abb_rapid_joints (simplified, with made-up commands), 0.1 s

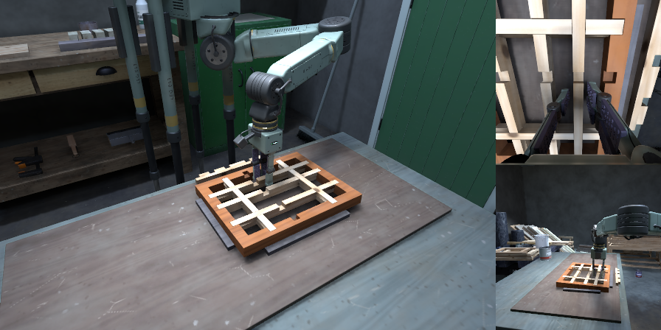R joints -40 99 96 130 89 79 16, 575 -153 45, 4 -1 -100, -97 25 -5, 30. Torso joints 582. Base. Camera 1028 -672 538, -59 59 -55, 71 71 0
MoveAbsJ [-40.4,98.9,95.6,129.7,89.2,79.2,15.7], v10, fine, tool0;
g_MoveTo 29.9;
Set_torso [581.9];
Set_base [0.0,0.0,0.0];

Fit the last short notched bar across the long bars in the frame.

MoveAbsJ [-41.1,100.8,91.8,130.2,85.4,80.8,16.0], v200, fine, tool0;
